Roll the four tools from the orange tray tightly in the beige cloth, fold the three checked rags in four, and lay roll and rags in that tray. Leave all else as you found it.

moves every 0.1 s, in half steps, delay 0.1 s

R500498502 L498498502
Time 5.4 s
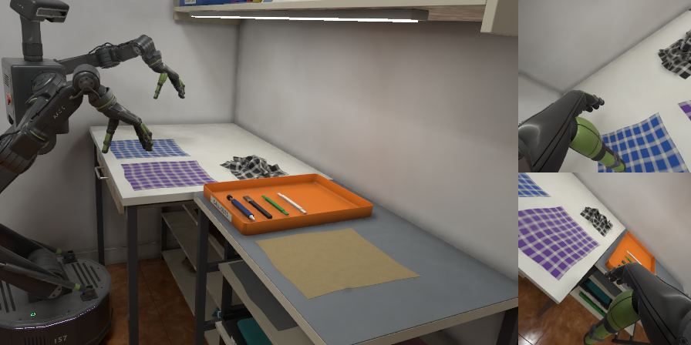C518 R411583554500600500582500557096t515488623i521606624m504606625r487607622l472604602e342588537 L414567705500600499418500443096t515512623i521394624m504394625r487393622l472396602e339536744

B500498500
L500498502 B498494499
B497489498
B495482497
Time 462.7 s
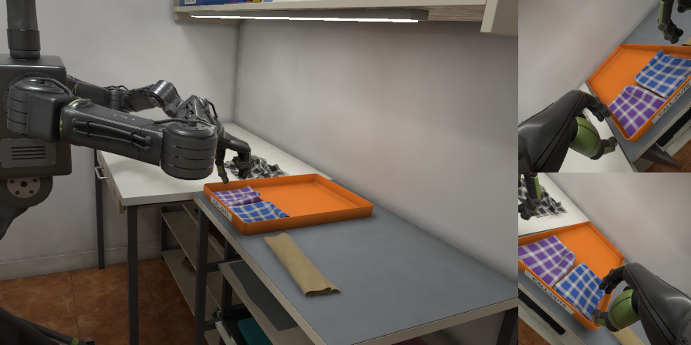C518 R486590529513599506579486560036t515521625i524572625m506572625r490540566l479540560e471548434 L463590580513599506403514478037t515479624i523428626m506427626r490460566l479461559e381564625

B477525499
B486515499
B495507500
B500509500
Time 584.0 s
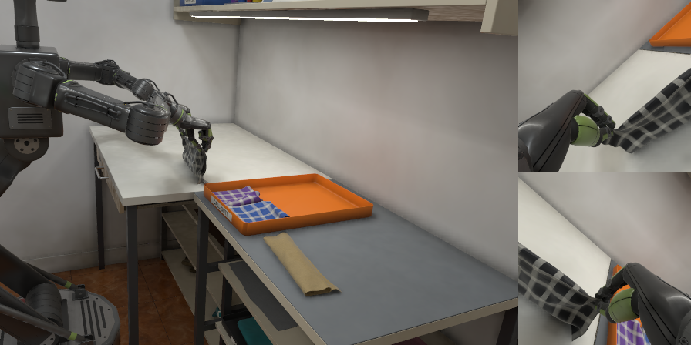C518 R457598612531594514582466546000t516535625i523550626m508548626r490543556l478542551e433561516 L435597664530594514411533468000t515461625i525453624m506451627r490457556l478458551e347553708

R454548478509500477500e481542482 L454548478511500480500e484544499
R455546480511500480500e479544485 L456546478509500479500e485548495
R457546480509500479500 L456546478509500479500e485550493
R459542481509498479500 L459540481509500479500
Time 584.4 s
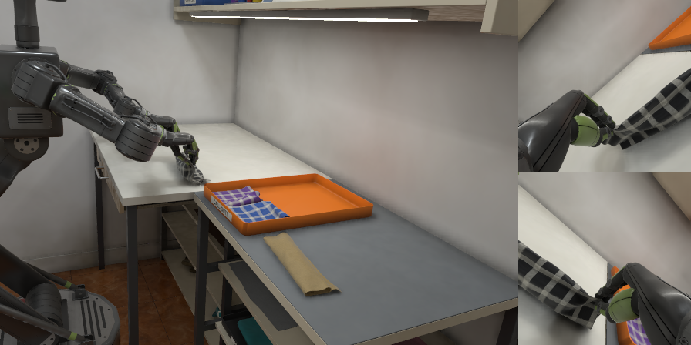C518 R449607608543588520576453544000t516535625i523550626m508548626r490543556l478542551e430568513 L427606661542588520417547470000t515461625i525453624m506451626r490457556l478458551e344560707

R461540483508498481500 L463536482508500481500
R463536484508500483500 L465534482508500483500
R468530485507500485500 L468530485507500485500
R474524488504498489500 L474524488506500489500
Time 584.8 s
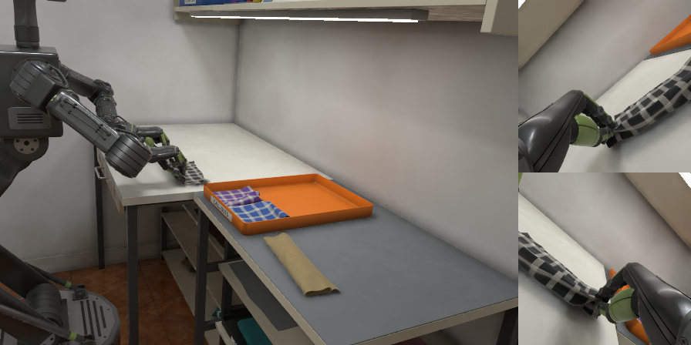C518 R440617604556579526568439540000t516535625i523550626m508548626r490543556l478542551e424579511 L418615657555579526425561474000t515461625i525454624m506451626r490457556l478458551e341572704

R481516492504500493500 L481516492504500493500
R489510496503500497500 L489508494501500494500
R494504499500500498500 L495504497
hold
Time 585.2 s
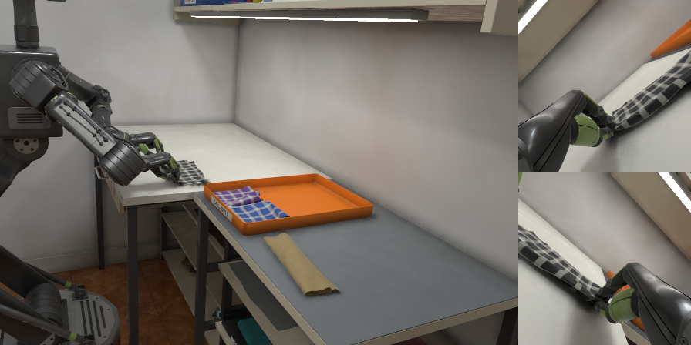C518 R437620603559575528565435538000t516535625i523550626m508548626r490543556l478542551e422581510 L415618655559576528428565475000t515462625i525454624m506451626r490457556l478458551e340575703

hold
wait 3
R500496498
hold
hold
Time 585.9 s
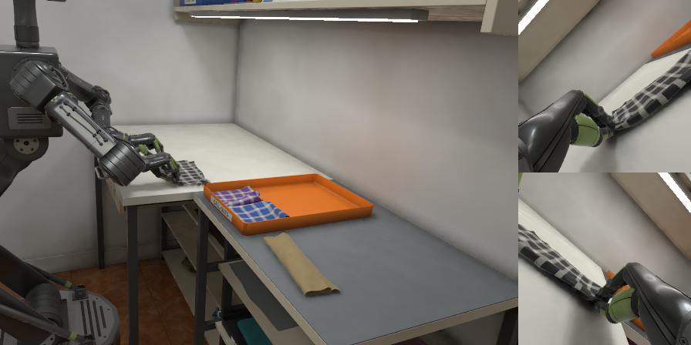C518 R437620603559575528565435539000t516535625i523550626m508548626r490543556l478542551e422581510 L415618655559576528428565475000t515462625i525454624m506451626r490457556l478458551e340576703

hold
R505488503500500502500e509486504 L505488503499500504500e507484506
R517474508497500505500 L515474507498500508500
R532456515493500513500 L530456515496500511500
R541440519492502519500 L540442521492500517500
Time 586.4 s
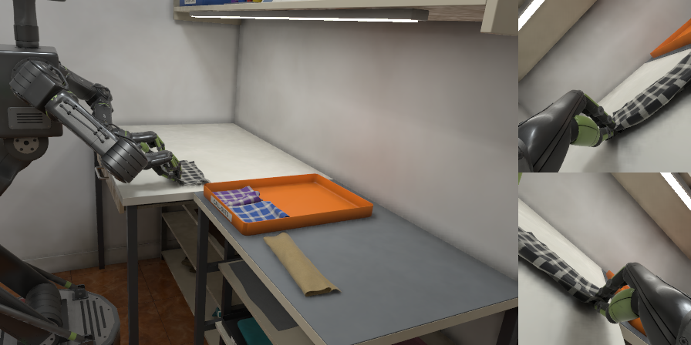C518 R440617604557578527567437540000t516535625i523550626m508548626r490543556l478542551e425577511 L418615656556578527426562475000t515462625i525454624m506451626r490457556l478458551e341571704

R550430523491502521500 L550432525491500521500e519434518
R556426524489500522500 L556428526491500525500e523428515
R560426525489500524500 L559428529488500526500e522426511
R560428527488502526500 L559432529488500526500
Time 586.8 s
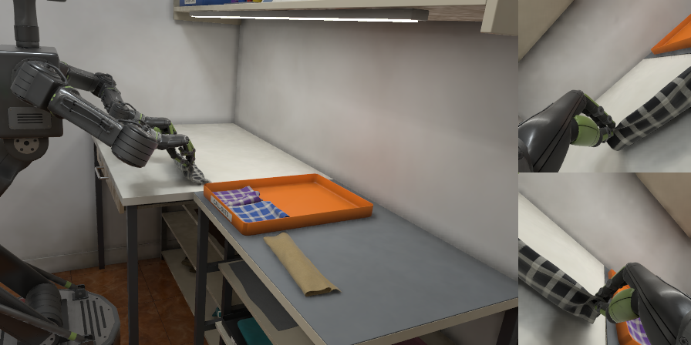C518 R449605609546586521575450544000t516535625i523550626m508548626r490543556l478542551e430568513 L427603661545586522418550471000t515461625i525453624m506451626r490457556l478458551e345560707

R559430529488502528500e528432531 L561432530488500526500
R561434530488500528500 L562436528488500528500
R562438528488500528500 L562440528486500526500
R556444526490502527500 L558446527487500524500
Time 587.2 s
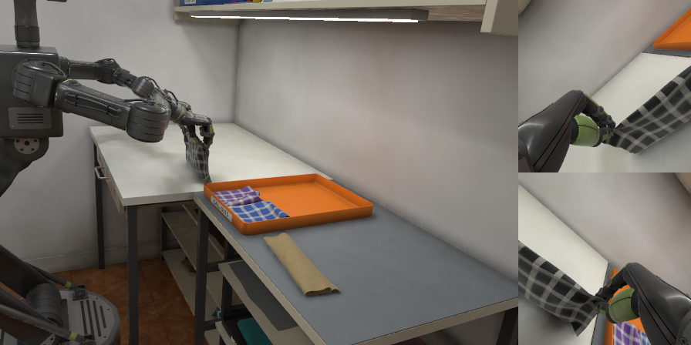C518 R462591615528595512583469547000t516535625i523550626m508548626r490543556l478542551e436554519 L440589667527595514410530468000t515461625i525453624m506451627r490457556l478458551e350546707

R541458519494502519500 L540460521492500519500
R524474511496500511500 L524474511496500511500
R509486504 L509486504497500505500
R500494500
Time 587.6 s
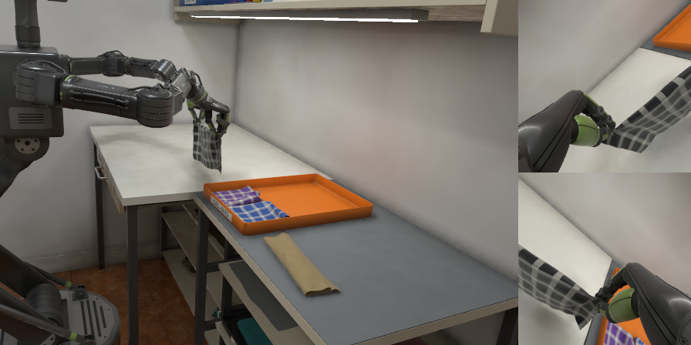C518 R471582619513599506586485549000t516535625i523550626m508548626r490543556l478542551e438547527 L450581671513599506407515466000t515461625i525453625m506451627r490457556l478458551e356540704

R498498498500500500500
L498500500
hold
hold
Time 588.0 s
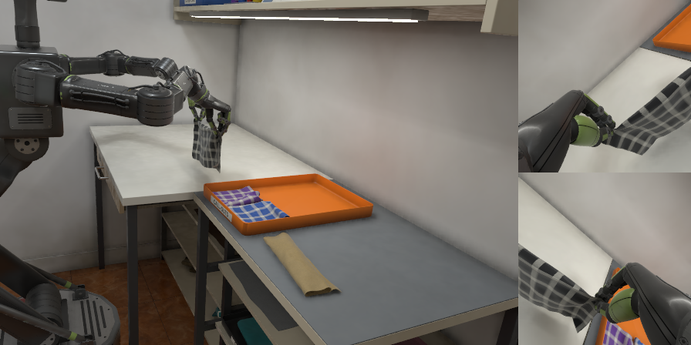C518 R471582619513599506586486549000t516535625i523550626m508548626r490543556l478542551e438547527 L450580671513599506407514466000t515461625i525453625m506451627r490457556l478458551e357539704

hold
hold
hold
hold
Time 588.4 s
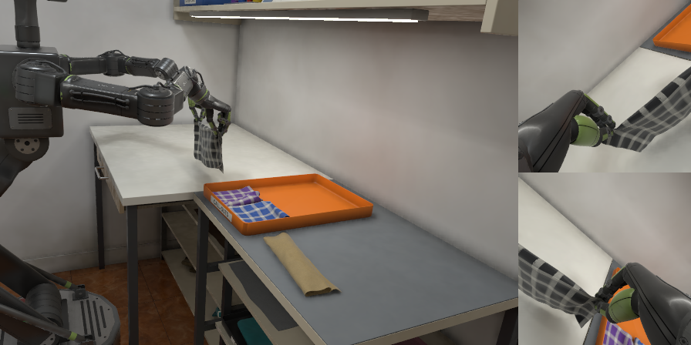C518 R472582619513599506586486549000t516535625i523550626m508548626r490543556l478542551e438547527 L450581671513599506407514466000t515461625i525453625m506451627r490457556l478458551e357539704

hold
hold
hold
hold
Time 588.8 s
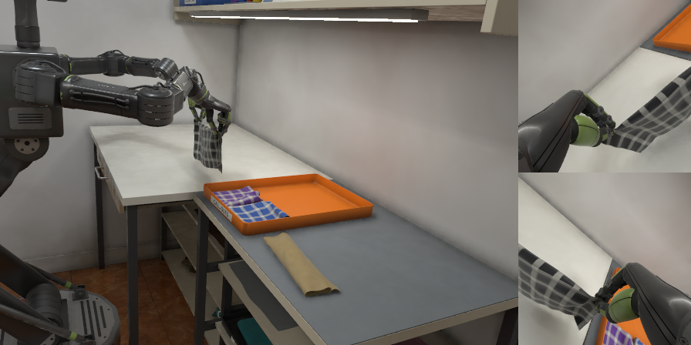C518 R472582619513599506586486549000t516535625i523550626m508548626r490543556l478542551e438547527 L450581671513599506407514466000t515461625i525453625m506451627r490457556l478458551e357539704

hold
hold
hold
hold
